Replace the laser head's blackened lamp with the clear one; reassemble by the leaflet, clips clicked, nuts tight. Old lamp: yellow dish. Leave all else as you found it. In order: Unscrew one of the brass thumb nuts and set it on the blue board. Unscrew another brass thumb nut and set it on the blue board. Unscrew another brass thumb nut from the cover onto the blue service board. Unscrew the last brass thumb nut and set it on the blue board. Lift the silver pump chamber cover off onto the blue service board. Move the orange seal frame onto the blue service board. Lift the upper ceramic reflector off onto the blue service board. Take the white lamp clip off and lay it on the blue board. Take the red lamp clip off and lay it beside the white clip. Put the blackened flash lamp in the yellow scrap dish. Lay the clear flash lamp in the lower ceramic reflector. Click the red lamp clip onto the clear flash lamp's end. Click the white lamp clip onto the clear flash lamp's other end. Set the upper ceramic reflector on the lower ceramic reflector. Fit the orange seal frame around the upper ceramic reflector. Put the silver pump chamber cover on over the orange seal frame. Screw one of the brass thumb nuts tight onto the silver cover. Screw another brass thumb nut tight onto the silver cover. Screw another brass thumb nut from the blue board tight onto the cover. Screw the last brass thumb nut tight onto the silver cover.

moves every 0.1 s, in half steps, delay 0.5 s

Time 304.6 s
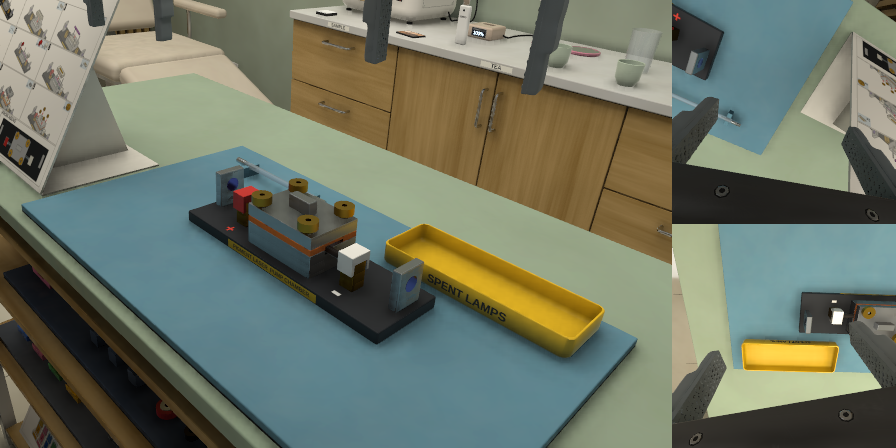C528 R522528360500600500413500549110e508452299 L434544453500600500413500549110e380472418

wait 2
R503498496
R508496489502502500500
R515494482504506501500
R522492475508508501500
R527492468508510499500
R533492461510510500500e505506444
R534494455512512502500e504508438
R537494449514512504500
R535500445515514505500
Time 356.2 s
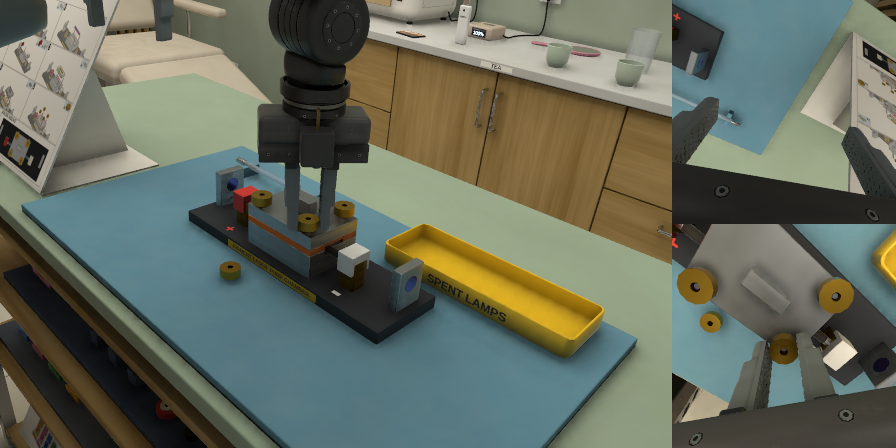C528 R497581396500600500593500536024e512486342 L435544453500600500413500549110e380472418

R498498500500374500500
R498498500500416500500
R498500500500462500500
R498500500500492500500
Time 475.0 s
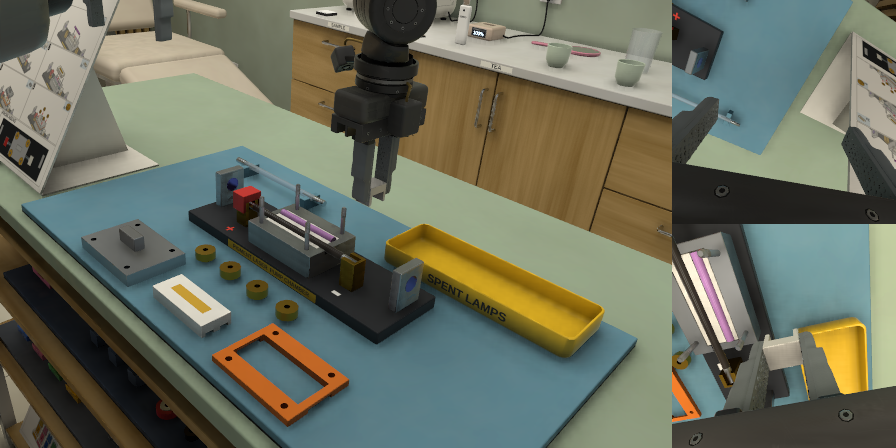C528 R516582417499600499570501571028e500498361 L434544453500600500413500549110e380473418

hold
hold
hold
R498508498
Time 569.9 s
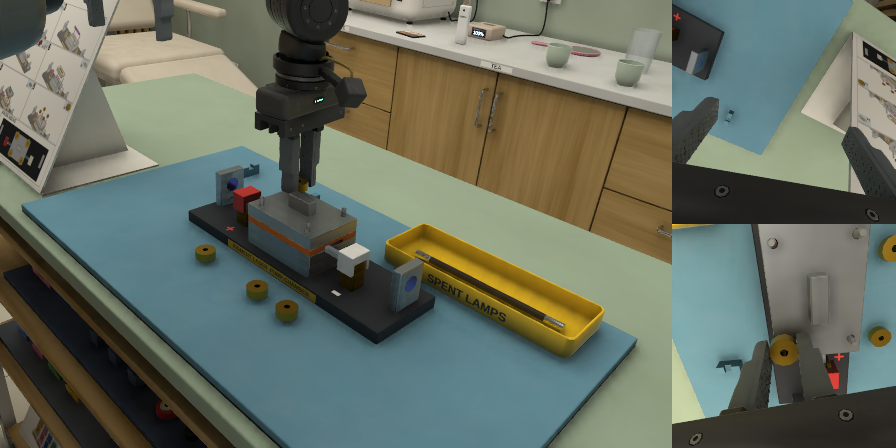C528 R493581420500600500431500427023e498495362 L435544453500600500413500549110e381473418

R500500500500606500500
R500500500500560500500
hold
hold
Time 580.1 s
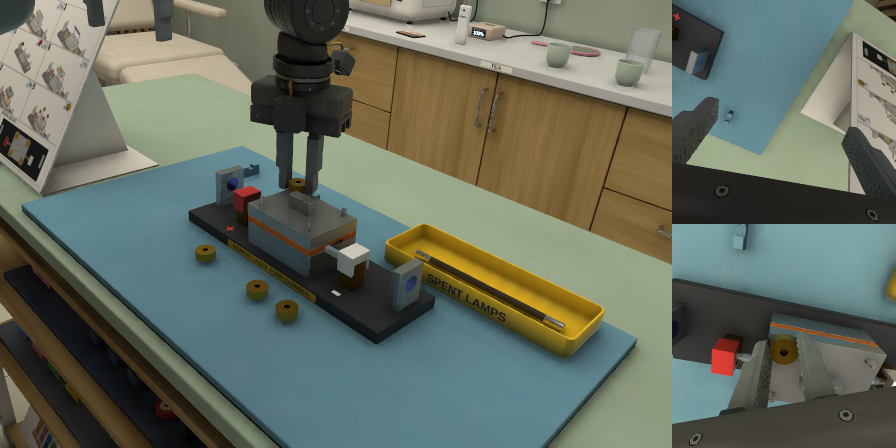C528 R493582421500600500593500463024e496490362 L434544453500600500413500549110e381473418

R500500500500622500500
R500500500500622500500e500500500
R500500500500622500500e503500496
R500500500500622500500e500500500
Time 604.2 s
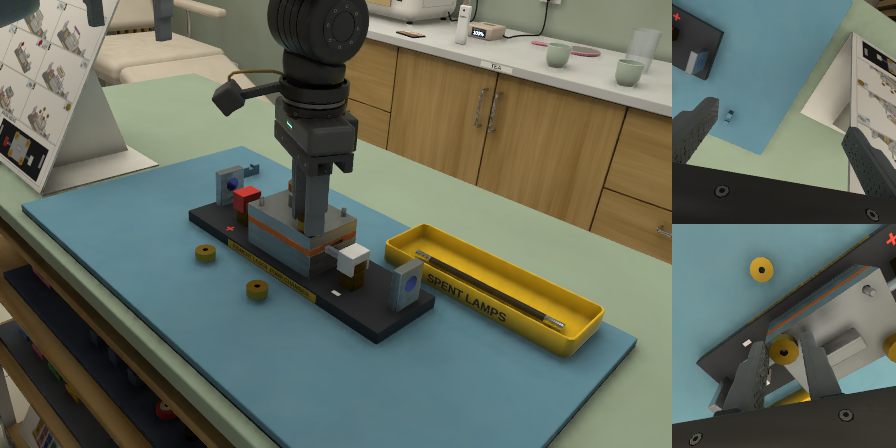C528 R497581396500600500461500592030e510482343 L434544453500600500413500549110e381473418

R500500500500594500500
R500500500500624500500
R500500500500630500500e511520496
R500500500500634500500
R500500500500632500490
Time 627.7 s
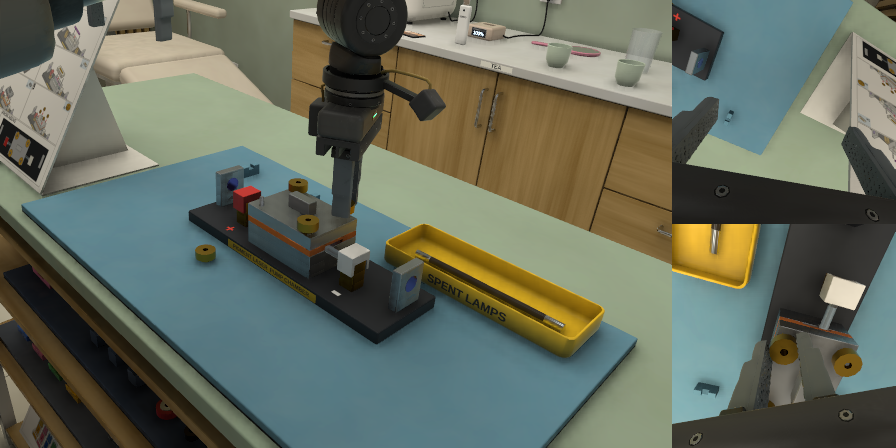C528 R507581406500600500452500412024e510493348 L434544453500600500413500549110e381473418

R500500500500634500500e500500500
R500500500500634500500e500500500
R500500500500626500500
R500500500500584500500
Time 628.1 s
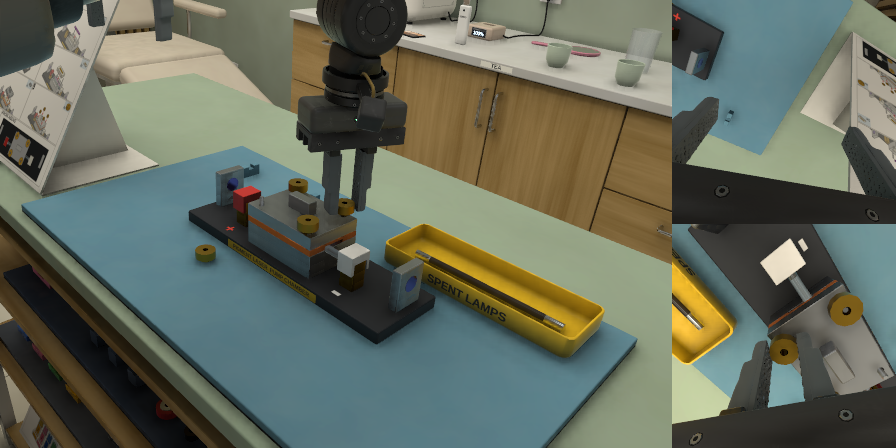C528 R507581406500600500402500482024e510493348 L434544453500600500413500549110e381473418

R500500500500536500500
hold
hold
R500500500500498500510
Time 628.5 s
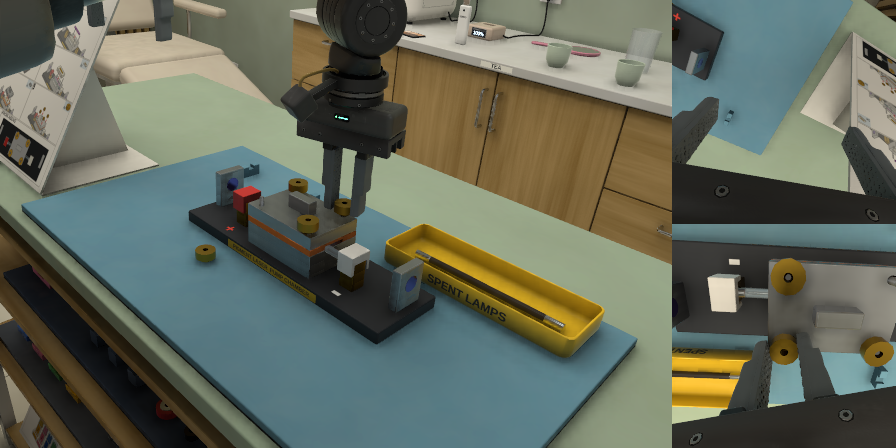C528 R507581406500600500418500557024e510493348 L434544453500600500413500549110e381473418

R500500500500488500505
R500500500500450500500
R500500500500408500500
R498500500500378500500e489474502
R498500500500368500500
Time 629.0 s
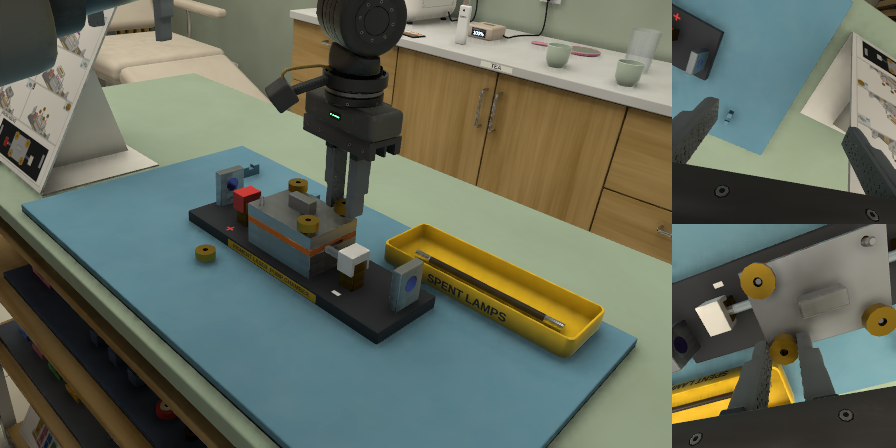C528 R507581406500600500435500576024e511495348 L434544453500600500413500549110e381473418

R498498500500366500500
R500498500500368500500
R502500500500368500500e496490501
R500500500500368500500e500500500
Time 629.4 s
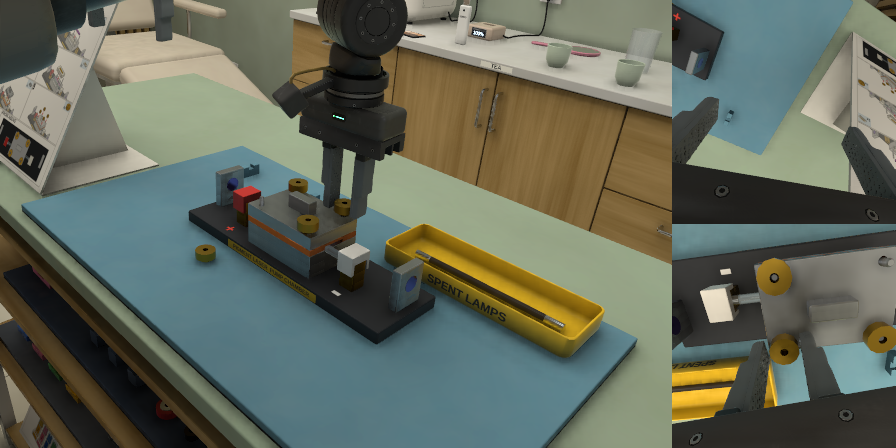C528 R507581406500600500411500545029e510493348 L435544453500600500413500549110e381473418

R500500500500368500500
R500500500500368500500e500498498
R500498500500368500500e502502498
R498500500500366500500
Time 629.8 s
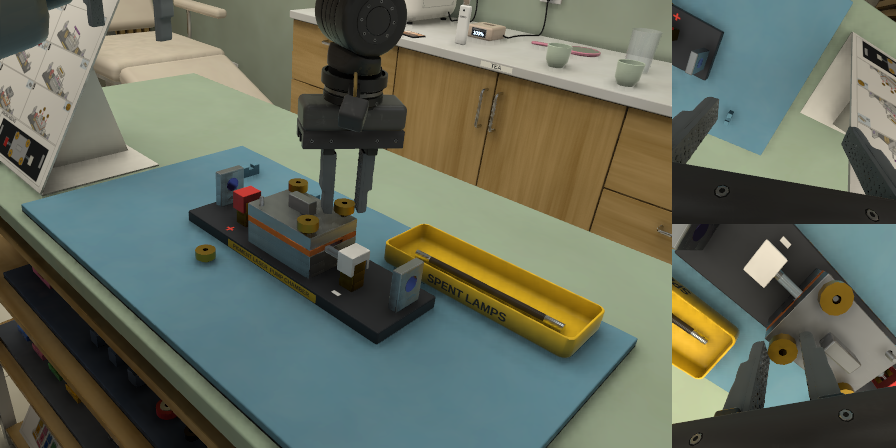C528 R507581407500600500409500459029e508489349 L434544453500600500413500549110e381473418

R500500500500368500500e500500498
R500498500500366500500e502504498
R500500500500368500500
R500500500500366500500e502502498
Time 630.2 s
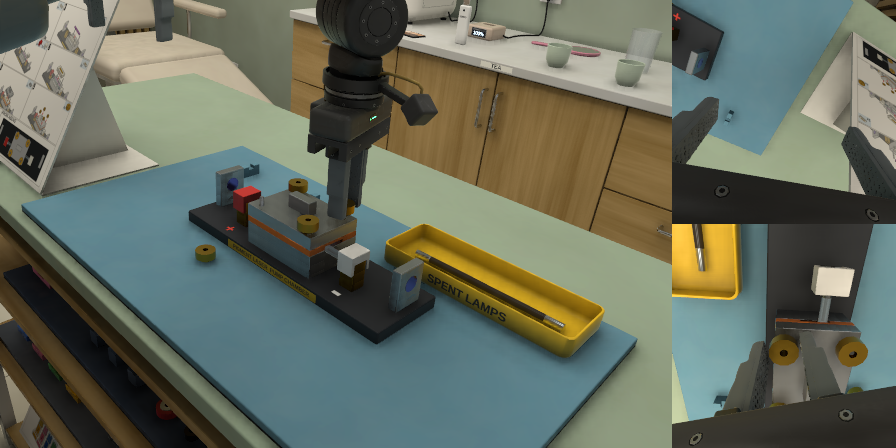C528 R507581407500600500474500403029e508489349 L435544453500600500413500549110e381473418

R500500500500368500500
R500498500500368500500e503502496
R500498500500366500500e500500498
R498500500500368500500
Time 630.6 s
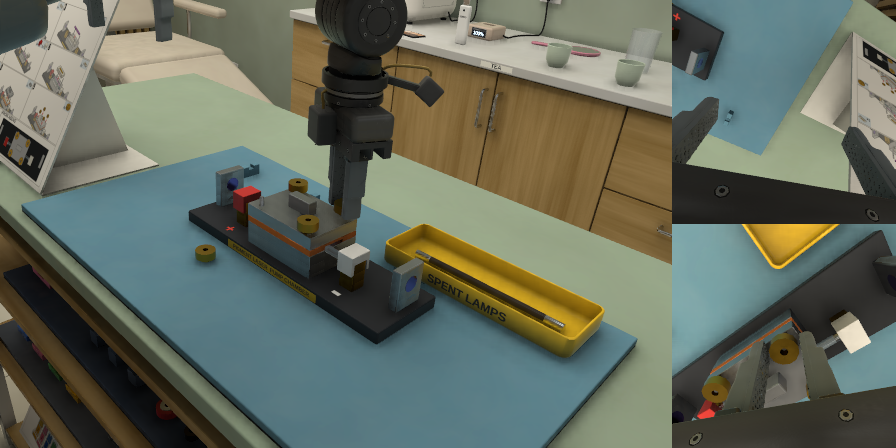C528 R507581407500600500549500413029e508489349 L434544453500600500413500549110e381473418

R500500500500368500500e502502498
R500500500500368500500
R500500498500366502500e504506499
R500500500500366500500
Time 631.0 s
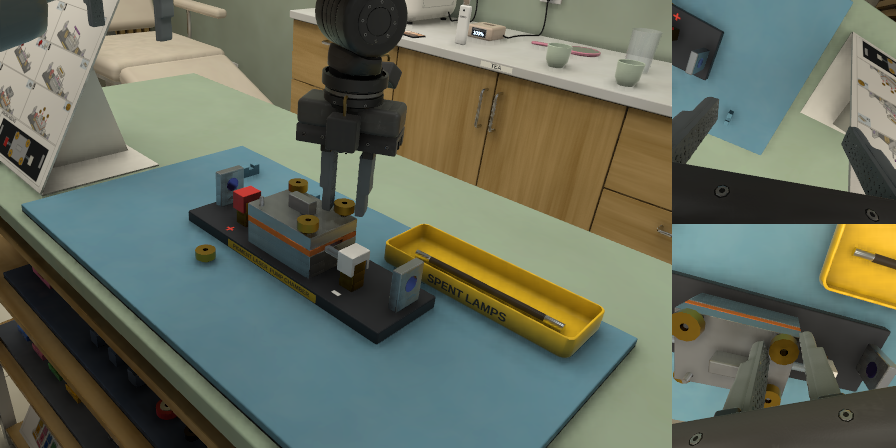C528 R507581407500600500600500494029e508489348 L434544453500600500413500549110e381473418

R498500500500366500500
R498498500500374500500
R498498500500416500500
R500498500500464500500
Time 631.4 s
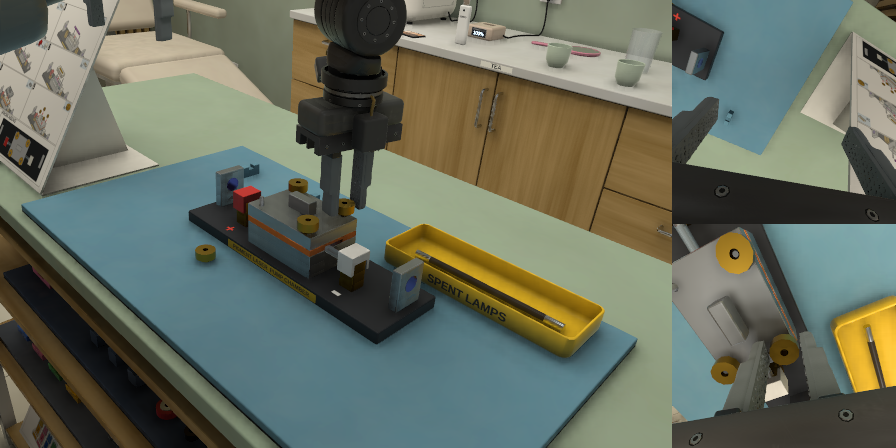C528 R507581407500600500576500565029e508489348 L434544453500600500413500549110e381473418

hold
hold
hold
R498500500500504500488
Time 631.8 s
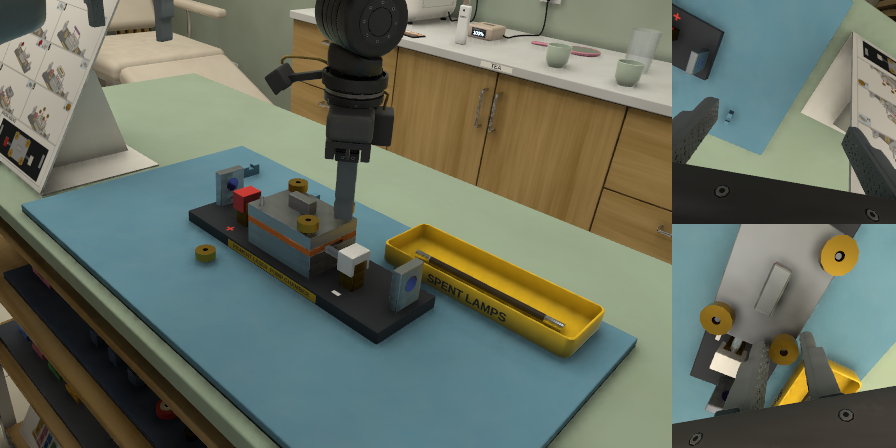C528 R507581407500600500489500599029e507485349 L434544453500600500413500549110e381473418

R498500500500512500500
R500500500500550500500
R500500500500594500500
R500500500500622500500
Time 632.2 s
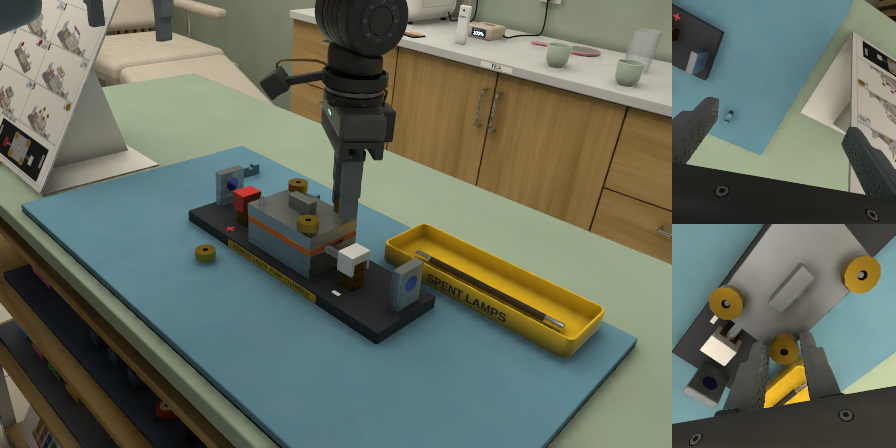C528 R507581407500600500481500598029e506485349 L435544453500600500413500549110e381473418

R500500500500630500500
R500500500500632500490
R500500500500634500500
R500500498500634500500e507514497
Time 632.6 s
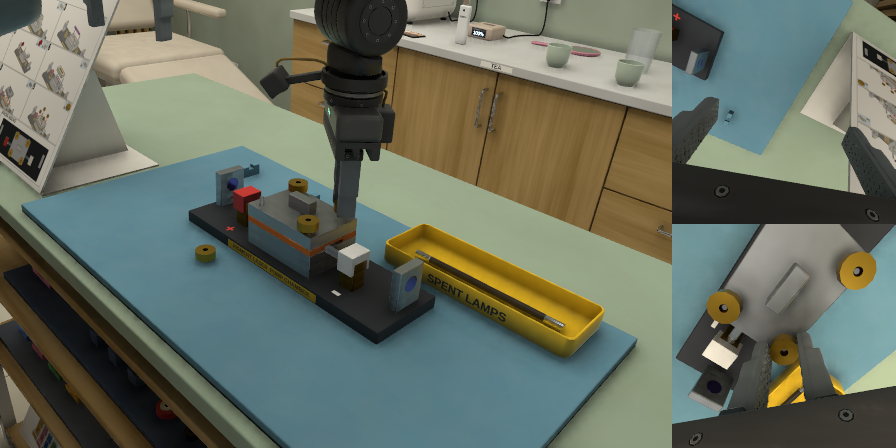C528 R507581407500600500502500600024e508487349 L434544453500600500413500549110e381473418

R500500498500634500500e502504498
R500500498500634500500e500498500
R498500498500632500500
R498500498500632500500e500500500
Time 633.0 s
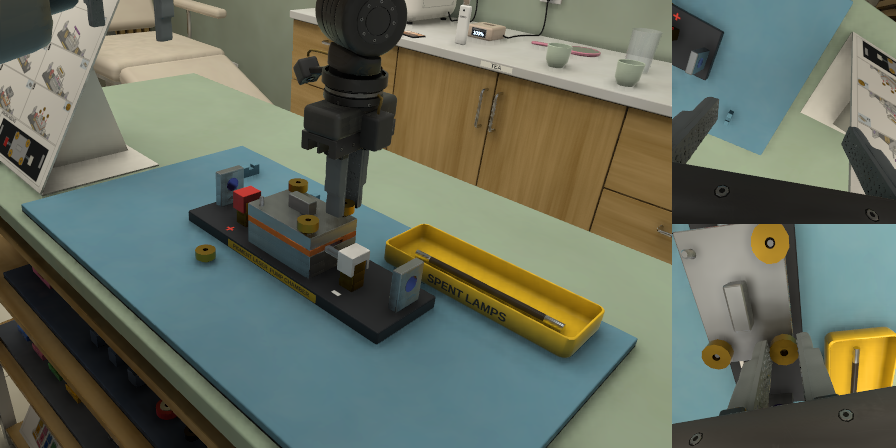C528 R507581407500600500570500571024e509491348 L435544453500600500413500549110e381473418

R498500498500632500500
R498500500500632500500e498498502
R498500500500632500500e498498502
R498500500500632500500e498494500
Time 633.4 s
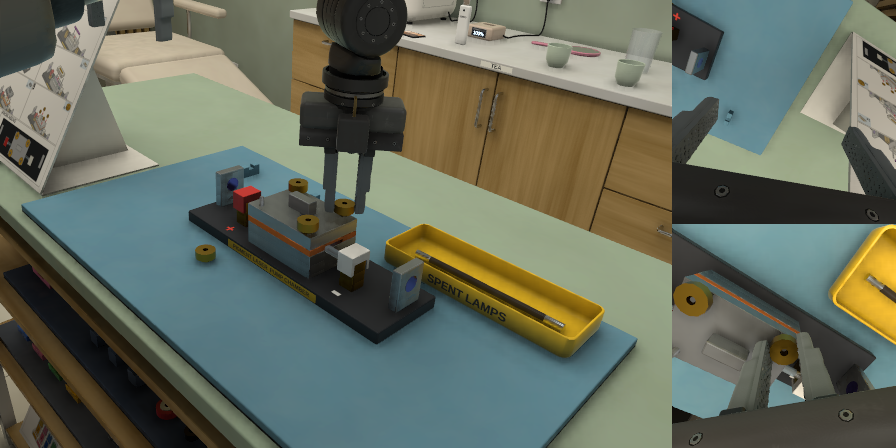C528 R507581407500600500598500479024e511494348 L434544453500600500413500549110e381473418

R498500500500632500500e500500500
R498500500500634500500e500500500
R498500500500634500500e500498498
R498500500500634500500e500500500
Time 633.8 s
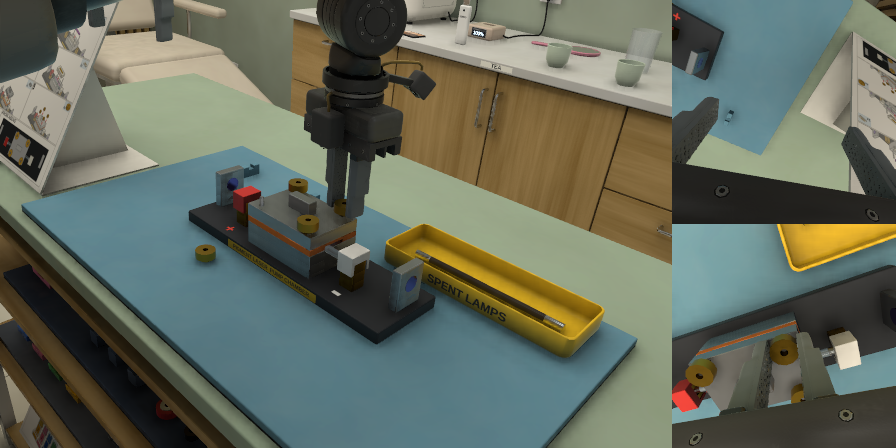C528 R507581407500600500555500416024e511494348 L435544453500600500413500549110e381473418

R498500500500634500500e500498498
R498500500500632500500
R498500502500632500500e500500498
R498500502500632500500e500500500
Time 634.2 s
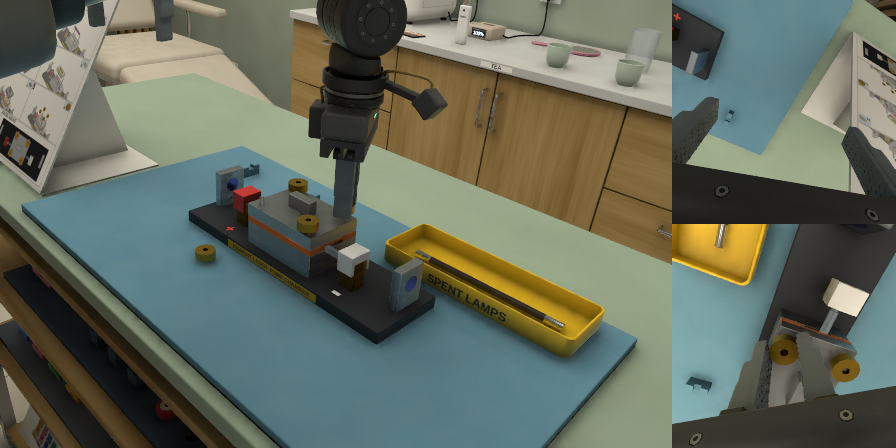C528 R507581406500600500470500405024e510493348 L435544453500600500413500549110e381473418

R500500502500634500500e498494500
R500500502500634500500
R500500502500624500500e505512497
R500500500500584500500
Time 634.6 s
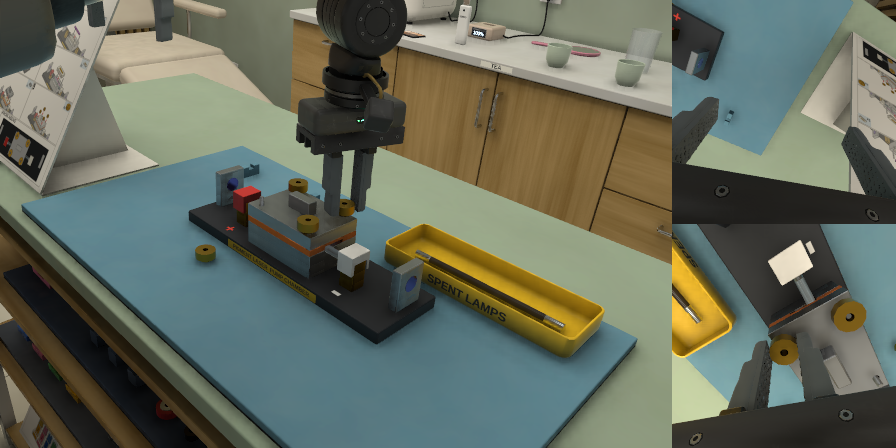C528 R507581406500600500404500474024e511494348 L435544453500600500413500549110e381473418

R500500500500538500500
hold
hold
hold
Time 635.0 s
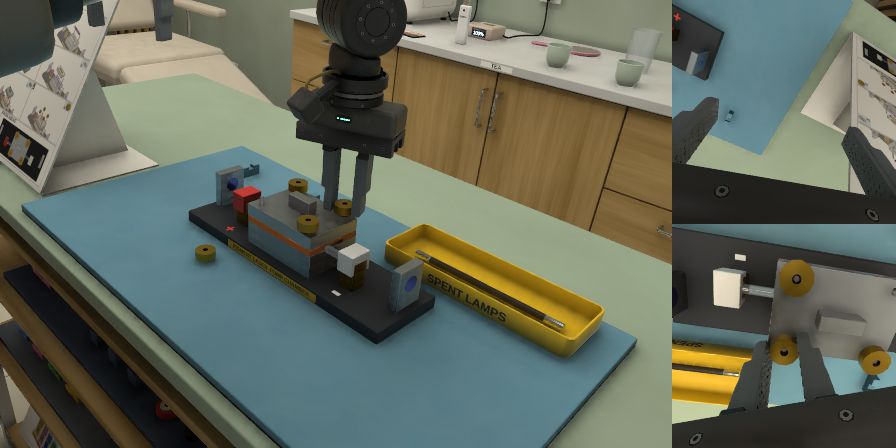C528 R507581406500600500413500548024e510494348 L434544453500600500413500549110e381473418

R500500500500496500510
R500500500500488500505
R500500500500450500500
R500500500500406500500
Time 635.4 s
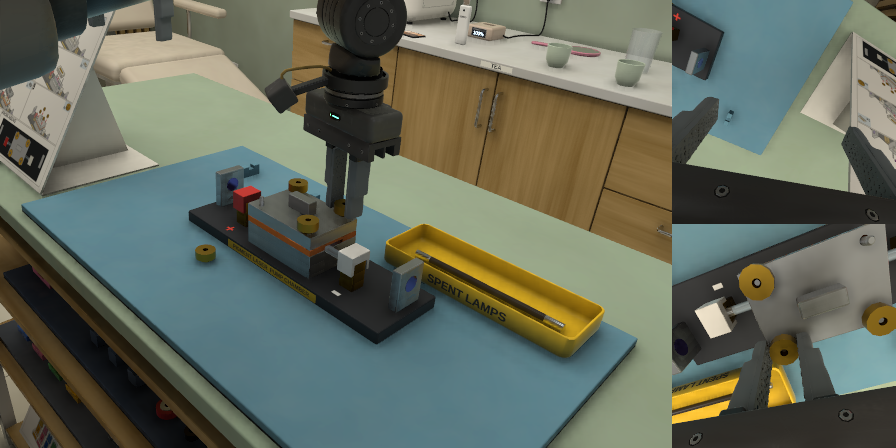C528 R507581406500600500437500577024e511495348 L434544453500600500413500549110e381473418

R500500500500376500500e492476501
R500498500500368500500
R498498500500368500500
R498500500500368500500
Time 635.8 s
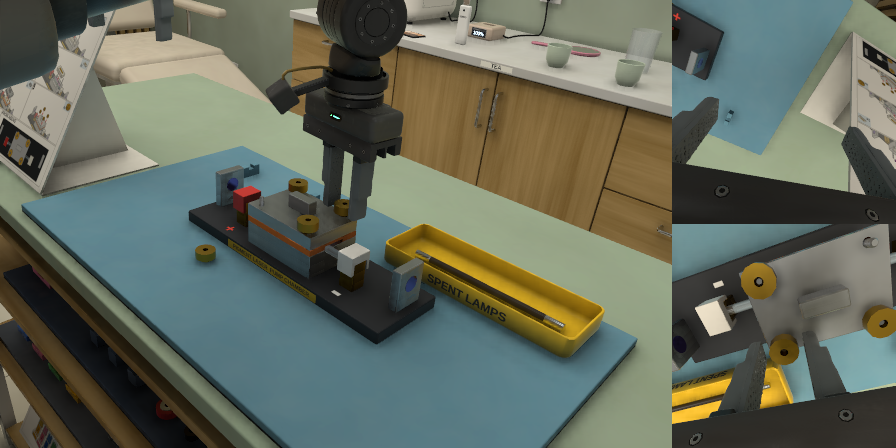C528 R507581406500600500432500574033e511495348 L434544453500600500413500549110e381473418

R500500500502366500500
R500500500500368500500e498496500
R500498500500366500500
R500500500500366500500e502504500
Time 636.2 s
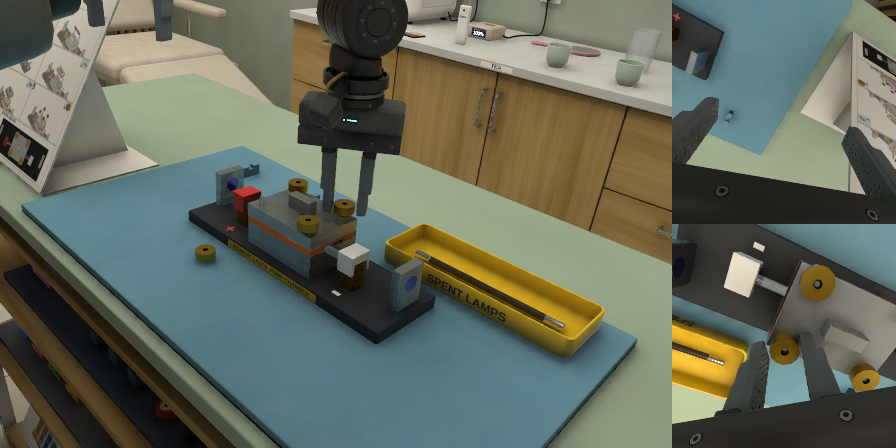C528 R507581407500600500400500503029e510492348 L434544453500600500413500549110e381473418

R500498500500368500500e502502498
R500500500500368500500
R500500500500368500500e500502500
R500500500500366500500
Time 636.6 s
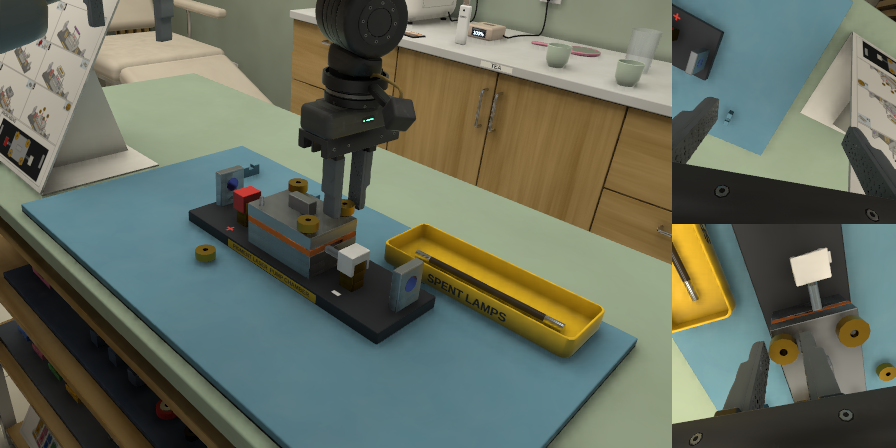C528 R507581406500600500444500417029e508489349 L434544453500600500413500549110e381473418

R500500500500366500500e502504498
R500498500500368500500e502502498
R500500500500368500500
R500500500500368500500e500498498
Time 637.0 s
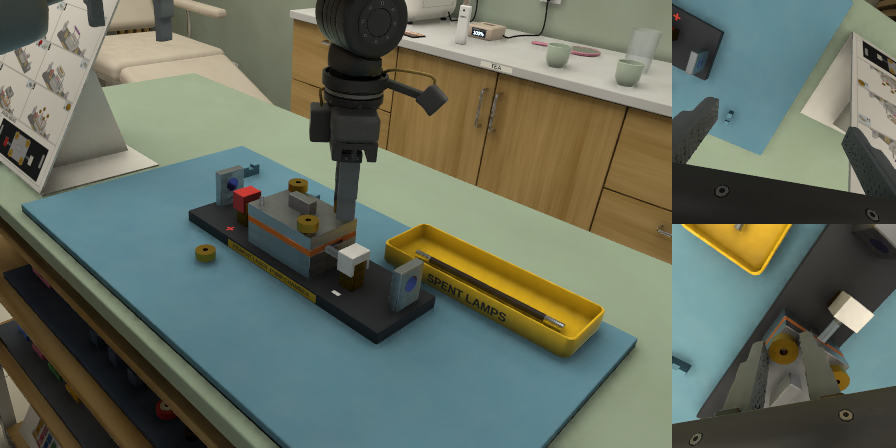C528 R507581406500600500517500402029e508489349 L435544453500600500413500549110e381473418

R500500500500366500500
R498500500500368500500e505506497
R500498500500366500500e505506497
R500500498500368500500
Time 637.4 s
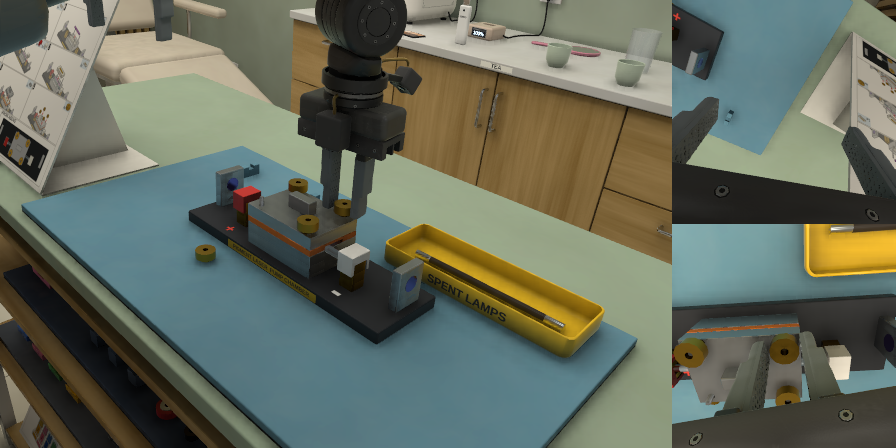C528 R507581407500600500592500462029e508489349 L435544453500600500413500549110e381473418

R500500500500366500500e500498498
R498500500500366500500
R498500500500368502500
R500498500500376500500
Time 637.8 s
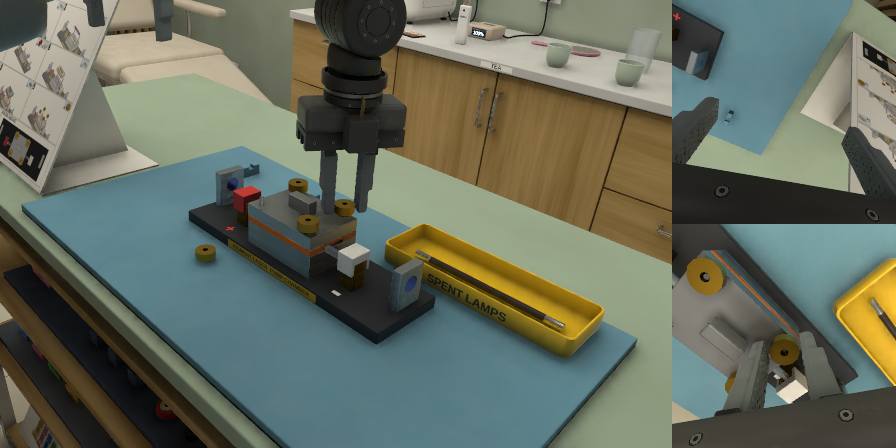C528 R507581407500600500593500538029e508488349 L434544453500600500413500549110e381473418

R500498500500418500500
R500498500500462500500
R500500500
hold
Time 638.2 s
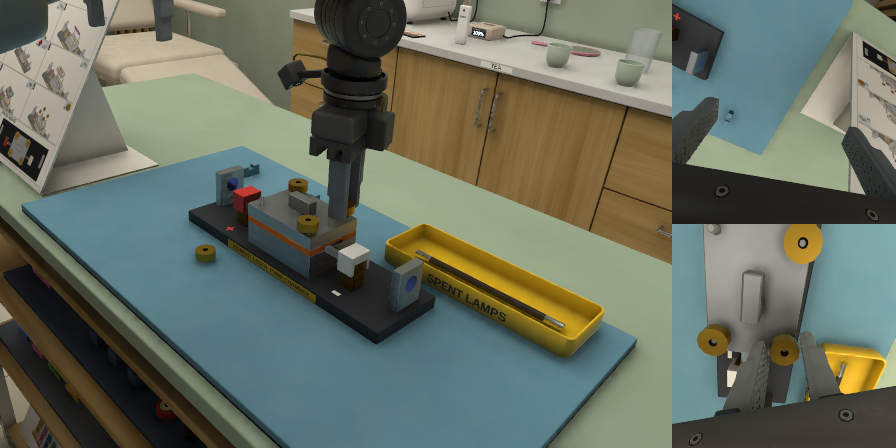C528 R507581407500600500529500596029e508489348 L435544453500600500413500549110e381473418

hold
R500500500500504500488
R500500500500514500500
R500500500500552500500
